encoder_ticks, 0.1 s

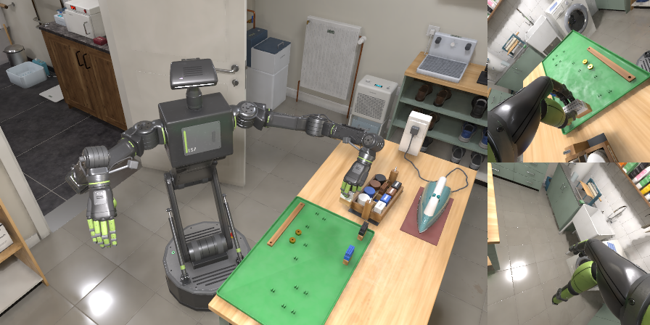R joints 86 56 -39 89 62 -106 26, 521 -396 350, 0 0 -100, 99 -16 0, 96, tips 15 -12 123, 21 106 124, 4 106 125, -13 107 122, -28 104 102. L joints 66 66 -42 59 103 -94 -69, 485 494 166, 1 0 -100, -48 87 0, 16, tips 15 -31 124, 24 -62 126, 6 -62 125, -10 -42 56, -22 -42 51. Torso joints 431. Base. Camera 1384 -305 1256, -72 28 -64, 36 93 0
3025,2685,1604,3057,2752,847,2345,96,15,-12,123,21,106,124,4,106,125,-13,107,122,-28,104,102,2798,2801,1573,2725,3223,975,1268,16,15,-31,124,24,-62,126,6,-62,125,-10,-42,56,-22,-42,51,431,0,0,2048

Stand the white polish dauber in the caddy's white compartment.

3025,2686,1604,3058,2752,847,2346,96,15,-12,123,21,106,124,4,106,125,-13,107,122,-28,104,102,2790,2828,1583,2749,3215,1014,1347,1,16,-41,122,22,-56,123,6,-58,124,-11,-42,56,-22,-42,51,431,0,0,2048
